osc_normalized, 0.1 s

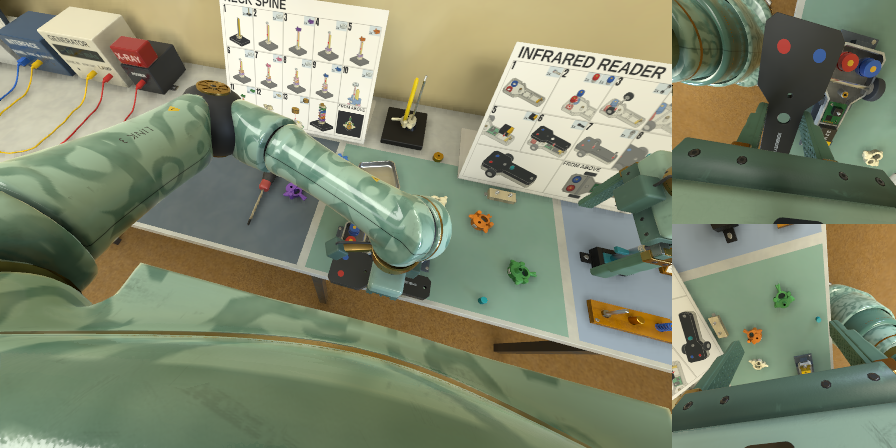R 380 -329 1005, 0 0 -100, -100 1 0, 110. L 271 -32 885, 1 0 -100, 100 -2 1, 42. Base. Camera 123 15 1362, 43 11 -89, 25 -97 0

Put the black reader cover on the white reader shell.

[0.000, 0.000, 0.000, 0.000, 0.000, 0.000, -1.00, 0.104, 0.000, -0.005, 0.000, 0.000, 0.000, 0.43, 0.000, 0.000, 0.000]
